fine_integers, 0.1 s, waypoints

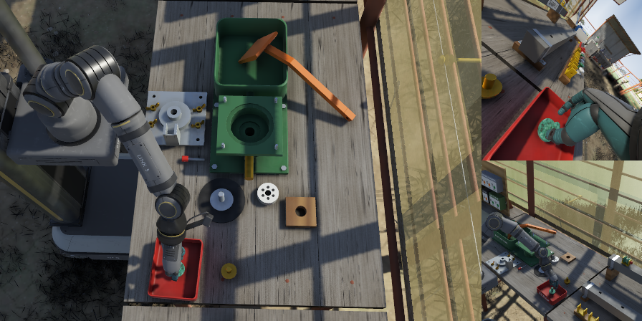R 371 -381 65, 0 0 -100, -16 -99 0, 19, tips 13 17 105, 13 62 106, 6 37 58. Base. Camera 531 -585 1224, -1 39 -92, 100 2 0
37113,-38120,6453,31295,-2500,22,1946,1282,1698,10498,1288,6152,10561,569,3655,5757,0,0,0

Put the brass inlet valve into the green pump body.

46789,-38290,7079,31374,-1247,12,2061,1310,1686,10496,1287,6253,10557,549,3659,6220,11,64,1
